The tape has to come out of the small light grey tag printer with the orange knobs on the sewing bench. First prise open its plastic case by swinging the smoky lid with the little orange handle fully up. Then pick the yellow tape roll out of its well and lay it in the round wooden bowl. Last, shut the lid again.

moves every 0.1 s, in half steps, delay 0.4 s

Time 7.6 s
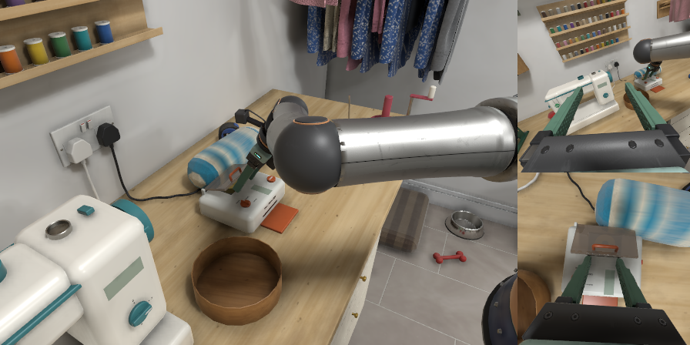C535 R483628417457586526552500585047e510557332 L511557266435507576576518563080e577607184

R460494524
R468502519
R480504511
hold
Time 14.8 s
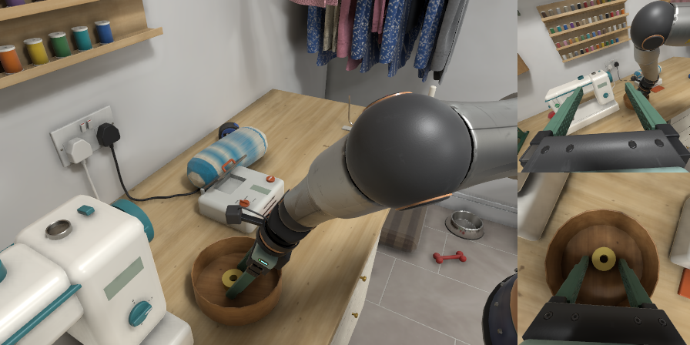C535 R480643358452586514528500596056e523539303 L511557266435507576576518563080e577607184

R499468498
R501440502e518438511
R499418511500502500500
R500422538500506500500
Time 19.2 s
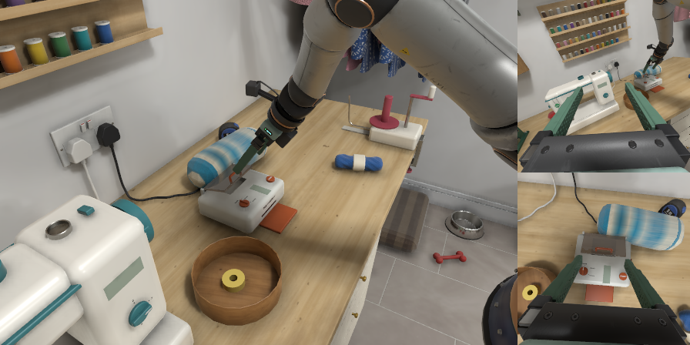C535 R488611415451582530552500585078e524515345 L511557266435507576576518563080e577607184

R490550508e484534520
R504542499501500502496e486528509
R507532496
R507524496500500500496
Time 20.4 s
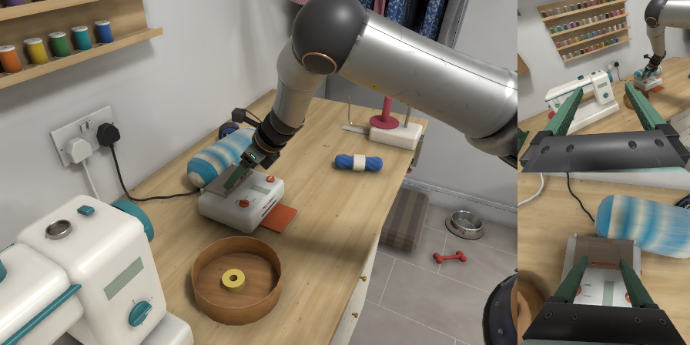C535 R480628420451582530552500586060e516529352 L511557266435507576576518563080e577607184

hold
hold
hold
hold
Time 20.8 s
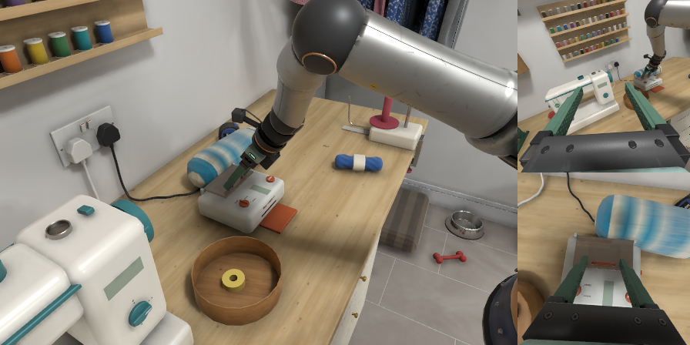C535 R480628420451582530552500586060e516529352 L511557266435507576576518563080e577607184

hold
hold
hold
hold
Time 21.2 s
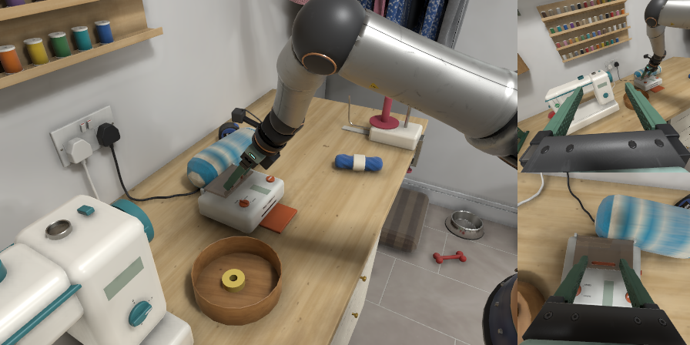C535 R480628420451582530552500586060e516529352 L511557266435507576576518563080e577607184

hold
hold
hold
hold
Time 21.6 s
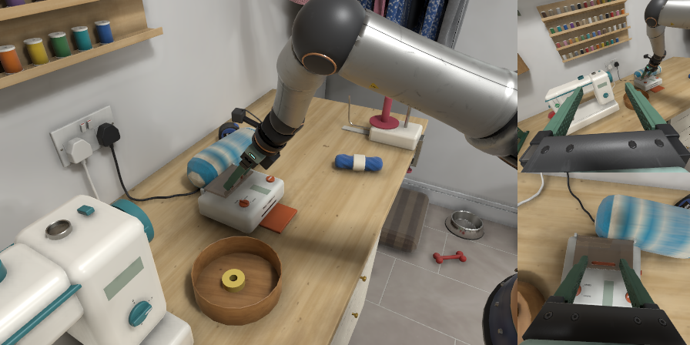C535 R480628420451582530552500586060e516529352 L511557266435507576576518563080e577607184

R506494498500500500520
R511484494
R517464488
R522450484e525450485
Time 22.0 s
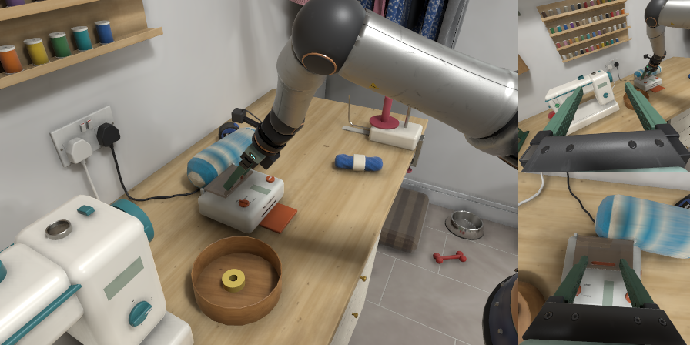C535 R480628420451582530552500586060e516529352 L511557266435507576576518563080e577607184

R526442483e530444483
R526444485e529450480
R520458489e521466482
R512476492e513480489
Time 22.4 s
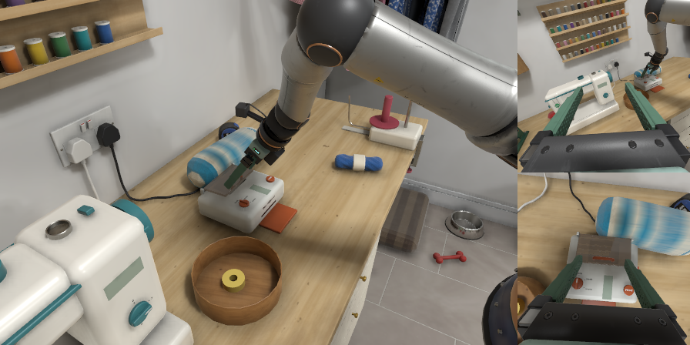C535 R482623418451582530552500586080e517526349 L511557266435507576576518563080e577607184

R507490496e507490496
Re502498499
hold
hold
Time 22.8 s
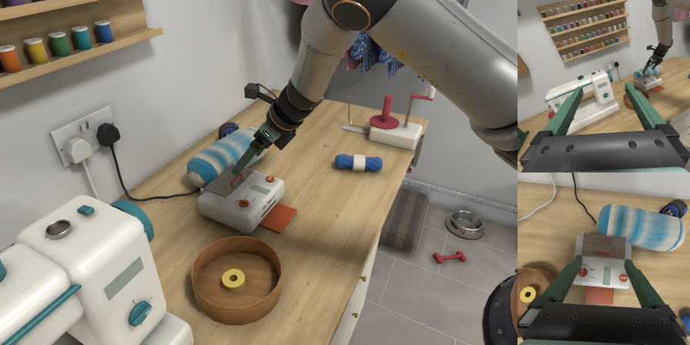C535 R487613416451582530552500586080e523516345 L511557266435507576576518563080e577607184

hold
hold
hold
hold
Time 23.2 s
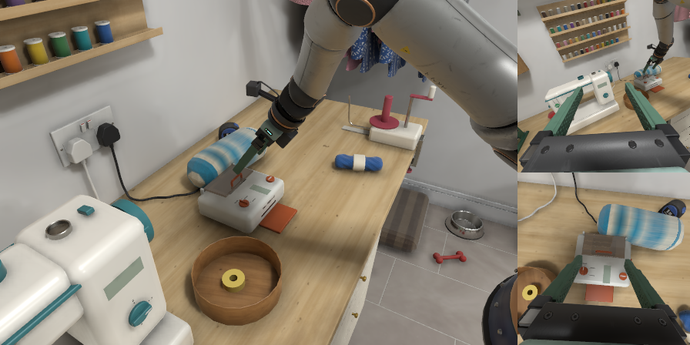C535 R488611415451582530552500586080e524514345 L511557266435507576576518563080e577607184

hold
hold
hold
hold
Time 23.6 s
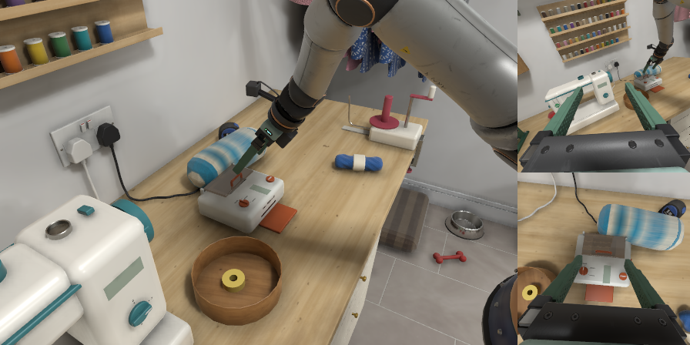C535 R488611415451582530552500586080e524515345 L511557266435507576576518563080e577607184

hold
hold
hold
hold
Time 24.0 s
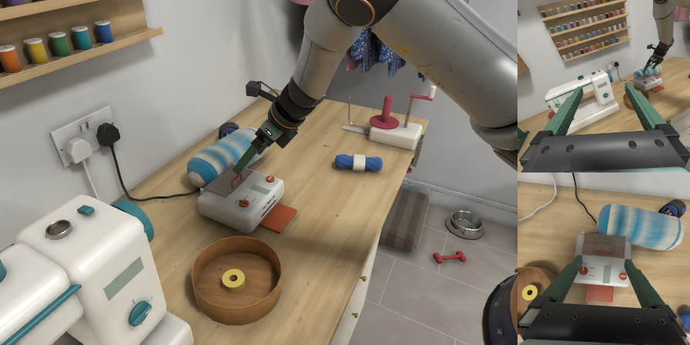C535 R488611415451582530552500586080e524515345 L511557266435507576576518563080e577607184

hold
hold
hold
hold
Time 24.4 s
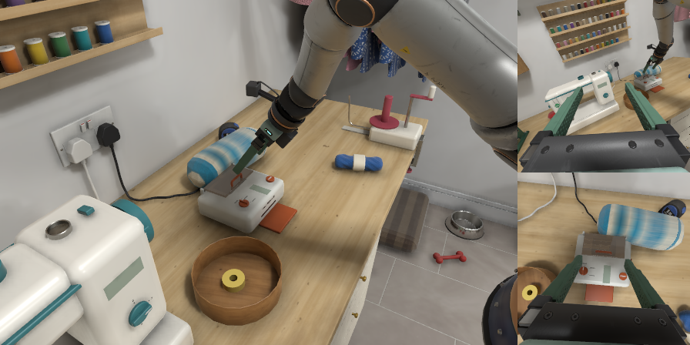C535 R488611415451582530552500586080e524515345 L511557266435507576576518563080e577607184

hold
hold
hold
hold
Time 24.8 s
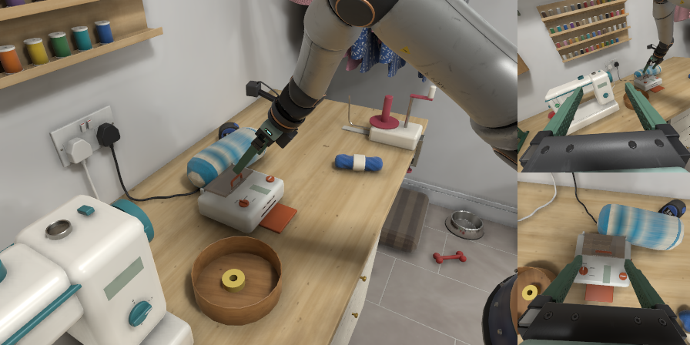C535 R488611415451582530552500586080e524515345 L511557266435507576576518563080e577607184

hold
hold
hold
hold
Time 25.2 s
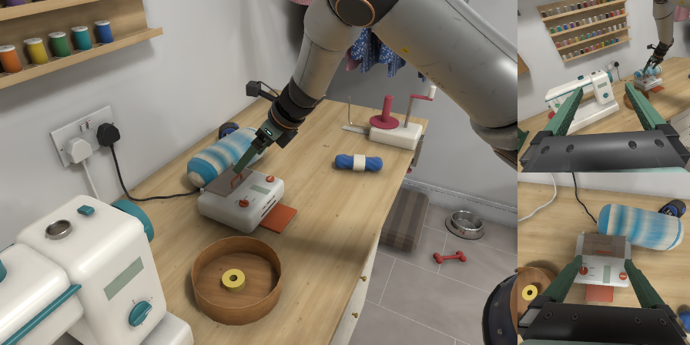C535 R488611415451582530552500586080e524515345 L511557266435507576576518563080e577607184

hold
hold
hold
hold
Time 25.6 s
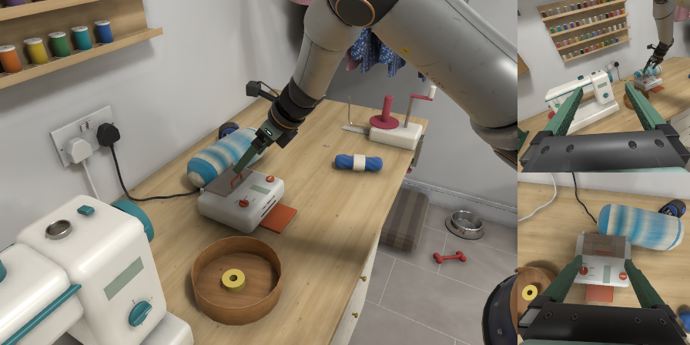C535 R488611415451582530552500586080e524515345 L511557266435507576576518563080e577607184

hold
hold
hold
hold
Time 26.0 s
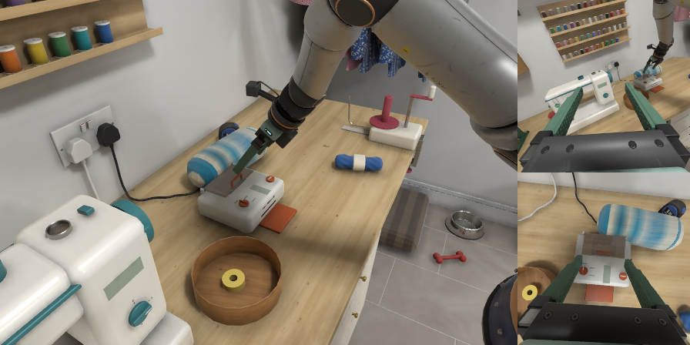C535 R488611415451582530552500586080e524515345 L511557266435507576576518563080e577607184

hold
hold
hold
hold
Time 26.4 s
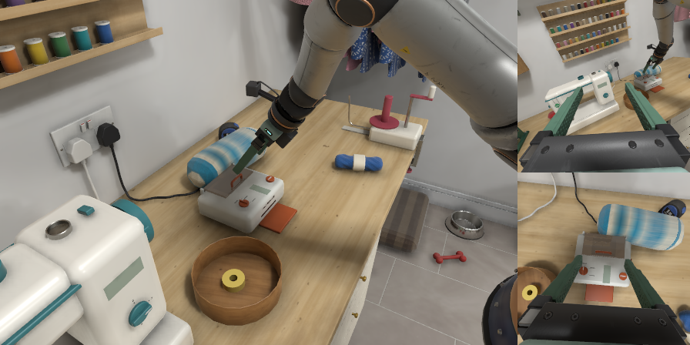C535 R488611415451582530552500586080e524515345 L511557266435507576576518563080e577607184

hold
hold
hold
hold
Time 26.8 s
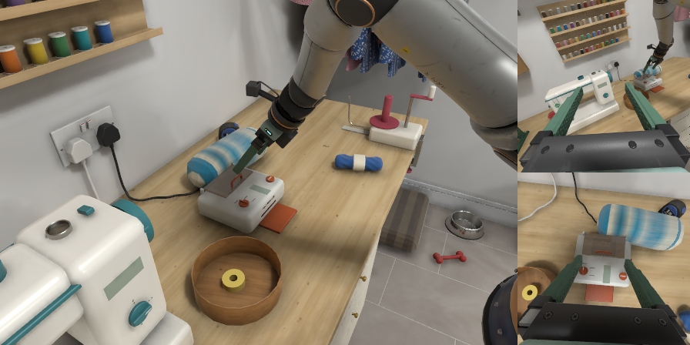C535 R488611415451582530552500586080e524515345 L511557266435507576576518563080e577607184

hold
hold
hold
hold
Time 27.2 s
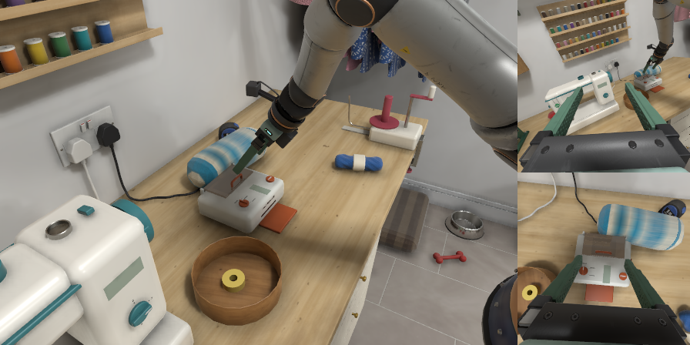C535 R488611415451582530552500586080e524515345 L511557266435507576576518563080e577607184

hold
hold
hold
hold
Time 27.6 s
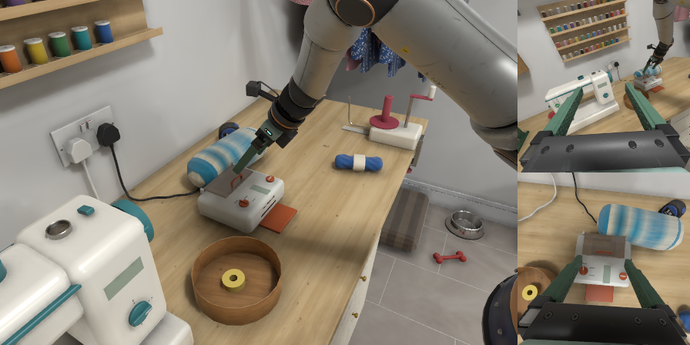C535 R488611415451582530552500586080e524515345 L511557266435507576576518563080e577607184

hold
hold
hold
hold
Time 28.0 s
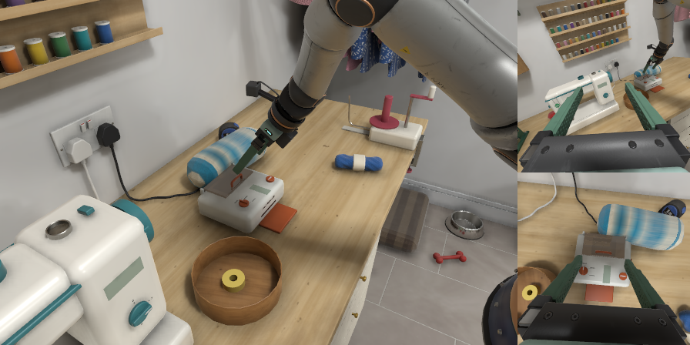C535 R488611415451582530552500586080e524515345 L511557266435507576576518563080e577607184

hold
hold
hold
hold
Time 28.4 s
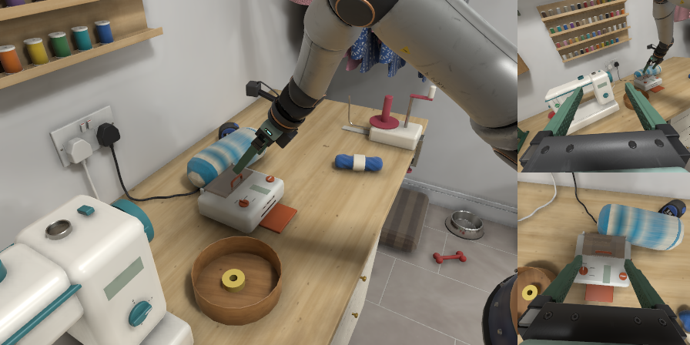C535 R488611415451582530552500586080e524515345 L511557266435507576576518563080e577607184

hold
hold
hold
hold
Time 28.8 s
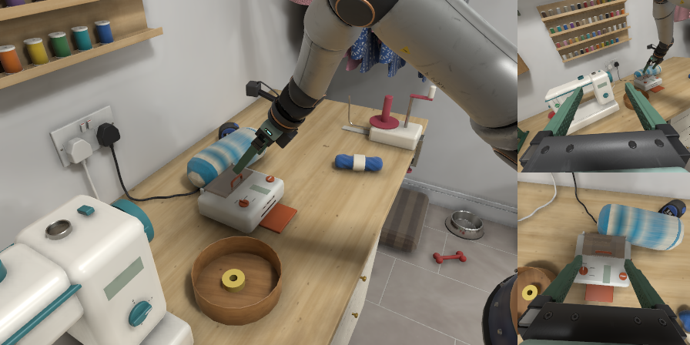C535 R488611415451582530552500586080e524515345 L511557266435507576576518563080e577607184

hold
hold
hold
hold
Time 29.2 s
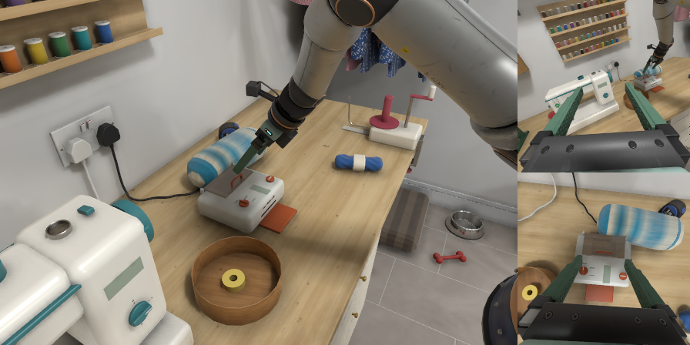C535 R488611415451582530552500586080e524515345 L511557266435507576576518563080e577607184

hold
hold
hold
hold
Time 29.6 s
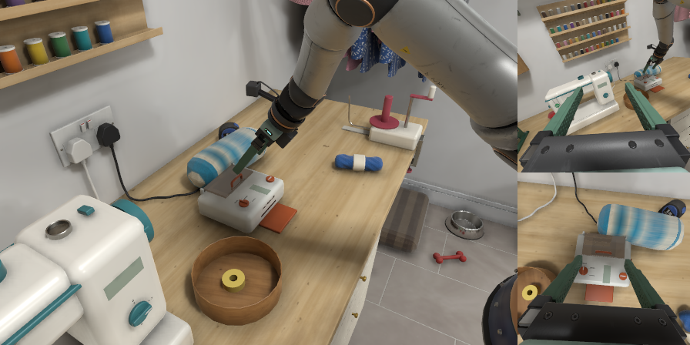C535 R488611415451582530552500586080e524515345 L511557266435507576576518563080e577607184

done
